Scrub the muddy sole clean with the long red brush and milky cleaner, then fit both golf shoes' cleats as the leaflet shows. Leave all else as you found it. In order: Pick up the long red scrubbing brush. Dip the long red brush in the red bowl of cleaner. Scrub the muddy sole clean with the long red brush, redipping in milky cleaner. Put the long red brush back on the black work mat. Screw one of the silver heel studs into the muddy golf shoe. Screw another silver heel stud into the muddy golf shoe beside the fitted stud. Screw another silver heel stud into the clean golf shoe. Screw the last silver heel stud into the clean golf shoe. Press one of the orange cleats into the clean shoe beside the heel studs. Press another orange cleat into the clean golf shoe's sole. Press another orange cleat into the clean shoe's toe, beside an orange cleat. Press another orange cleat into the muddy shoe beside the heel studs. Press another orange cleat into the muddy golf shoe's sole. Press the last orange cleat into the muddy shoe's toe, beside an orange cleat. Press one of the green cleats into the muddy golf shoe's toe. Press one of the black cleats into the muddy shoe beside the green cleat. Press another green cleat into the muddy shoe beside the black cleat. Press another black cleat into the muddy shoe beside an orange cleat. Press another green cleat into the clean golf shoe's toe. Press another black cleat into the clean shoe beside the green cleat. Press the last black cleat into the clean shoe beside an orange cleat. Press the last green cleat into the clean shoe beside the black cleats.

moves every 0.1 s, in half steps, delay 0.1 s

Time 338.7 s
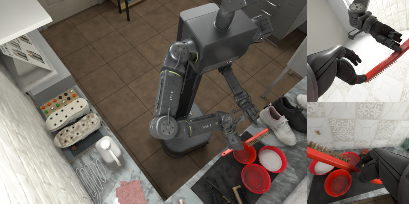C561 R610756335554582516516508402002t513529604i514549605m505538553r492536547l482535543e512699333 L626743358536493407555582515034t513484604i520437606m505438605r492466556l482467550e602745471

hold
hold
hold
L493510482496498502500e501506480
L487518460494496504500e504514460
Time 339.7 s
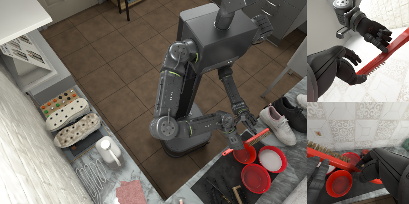C561 R610755335555582516516508402002t513529604i514549605m505538553r492536547l482535543e512699333 L625746345540490409552584513034t513484604i520437606m505438605r492466556l482467550e606749459

L511496480e529508483
L508498490e518504489
Le510502494
hold
Rt505521492
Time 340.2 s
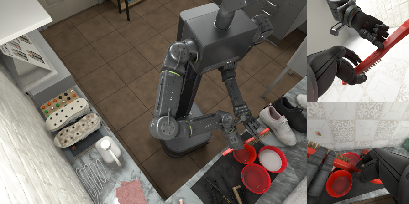C561 R610755335555582516516508402002t513529604i514549605m505538553r492536547l482535543e512699333 L626746342540491409552584514034t513484604i520437606m505438605r492466556l482467550e609750457

hold
Lt500495501i500506500m500504501
hold
Lt500495500i500506500m500505500
Rt501521491 Lt500494500i500506500m500506500
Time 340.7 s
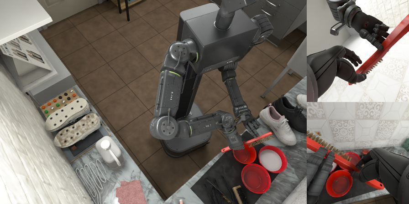C561 R610755335555582516516508402002t516529604i514549605m505538553r492536547l482535543e512699333 L626746342540491409552584514025t513480605i520443606m505441606r492466556l482467550e610750457

Lt500494500i500506500m500506500
Li500506500m500505500
Lt500495500i500506500m500506500
Lt500499499i500501499m500506499
Lm500506500
